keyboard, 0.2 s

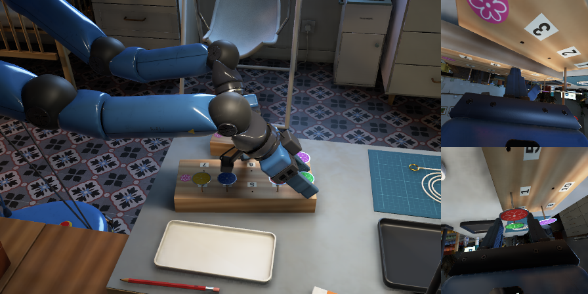R 150 593 642, 65 76 8, -11 -1 99, 50. L 39 606 738, 21 66 -72, 96 0 27, 0. Camera 664, -2 62 78, 100 2 0

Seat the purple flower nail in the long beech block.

R> r9
